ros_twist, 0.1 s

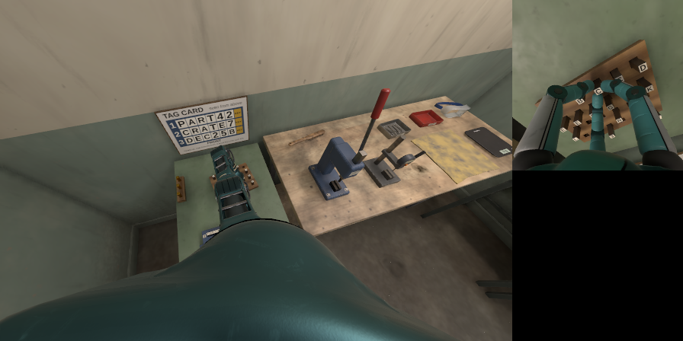R 486 171 46, -5 7 -100, 45 89 4, 13, tips 0 -15 153, 13 7 153, -13 7 153. Base. Camera 99 9 858, 53 7 -84, 12 -99 0

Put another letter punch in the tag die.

twist: {linear: {x: 0.000, y: 0.000, z: 0.000}, angular: {x: 0.00, y: 0.00, z: 0.00}}
gripper: {position: 0.000}
thumb: {thumb_x: 0.000, thumb_y: -0.019, thumb_z: -0.003}
index: {index_x: 0.018, index_y: 0.013, index_z: -0.008}
middle: {middle_x: -0.018, middle_y: 0.013, middle_z: -0.008}
cmd_vel: {linear: {x: 0.000, y: 0.000}, angular: {z: 0.00}}
